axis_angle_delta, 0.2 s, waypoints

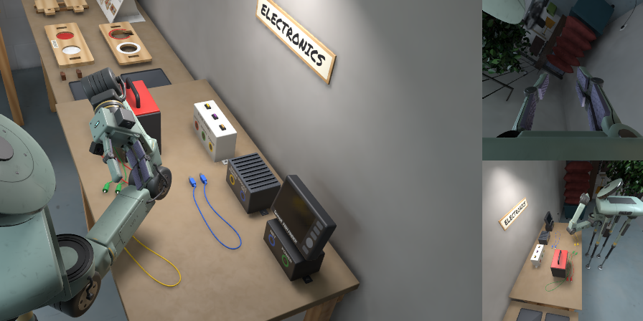R 378 -29 496, -5 -98 -20, 85 6 -53, 50. Base. Camera 210 -703 1146, 39 64 -66, 89 -44 10

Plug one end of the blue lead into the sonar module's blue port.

position: -1.5 6.8 0.4; rotation: -0.64 0.27 -0.72 12.3
base: 0.0 0.0 0.0
